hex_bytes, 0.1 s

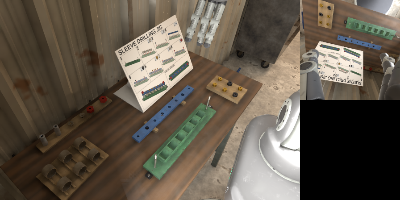R 210 406 744, 0 100 0, -47 0 -88, 152, tips 0 -93 176, 30 124 158, 0 90 178, -30 124 158. Base. Camera 816, 1 72 70, 100 -2 0

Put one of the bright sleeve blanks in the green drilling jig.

7FF800814800800800000800800800800800800800800800800800800800800800
